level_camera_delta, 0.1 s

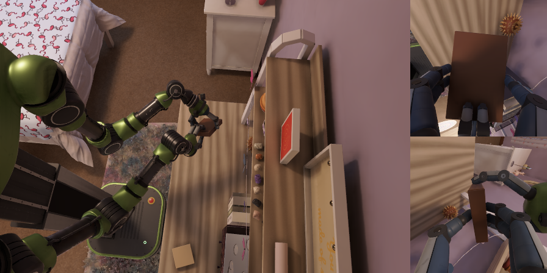R -15 1222 477, 40 59 70, -13 -72 68, 17, tips 0 -16 145, 12 18 147, -12 18 147. L 7 1246 522, 28 90 -32, 91 -36 -22, 89, tips 0 52 145, 12 -54 147, -12 -54 146. Camera 1539, 0 94 35, 100 0 0

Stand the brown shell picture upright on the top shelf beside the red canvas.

R500500500500500500483t500525488i500479491m500481492 L500500500500500500485t500471497i500524499m500524500
